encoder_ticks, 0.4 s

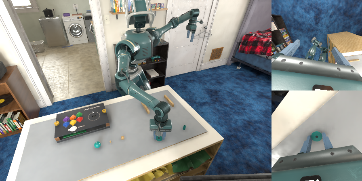R joints 73 62 -76 50 -95 83 50, 496 -575 884, 1 0 -100, -89 -46 0, 36. L joints 128 69 -97 106 112 -113 71, 370 346 1168, 0 0 -100, 50 -86 0, 110. Torso joints 396. Base. Camera 662 -1070 1573, -43 69 -58, 85 52 -2
2876,2750,1180,2620,963,2995,2620,36,3507,2836,947,3258,3326,758,2858,110,396,0,0,2048

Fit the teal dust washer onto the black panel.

2867,2922,1196,2836,989,3025,2665,0,3507,2836,947,3258,3326,758,2858,110,396,0,0,2048
